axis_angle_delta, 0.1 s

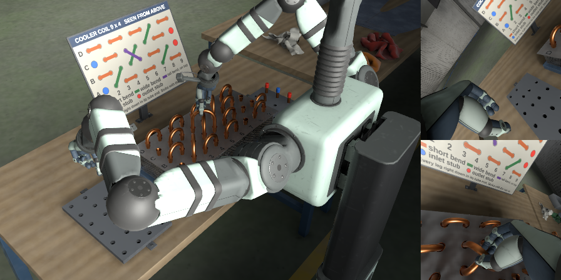R 476 -39 1061, -14 27 -95, 67 -69 -30, 7, tips 12 16 106, 18 35 98, 4 35 94, -8 28 56. L 468 380 1114, -1 1 -100, -100 1 1, 18, tips 13 -4 104, 16 -35 98, 4 -35 94, -8 -27 57. Base. Camera -284 782 1838, 51 -59 -63, -75 -66 0

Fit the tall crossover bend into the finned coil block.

right position: 0.0 -0.1 -0.7; rotation: 0.63 0.78 0.00 0.5; gripper: 0.0; thumb: 0.1 0.9 -0.1; index: -0.1 -0.2 -0.1; middle: 0.0 -0.2 -0.2; ring: 0.0 0.0 0.1
left position: 0.0 -0.1 0.0; rotation: 0.97 0.11 -0.20 0.1; gripper: 1.8; thumb: 0.0 0.0 0.0; index: 0.0 0.0 0.0; middle: 0.0 0.0 0.0; ring: 0.0 0.0 0.0
base: 0.0 0.0 0.0
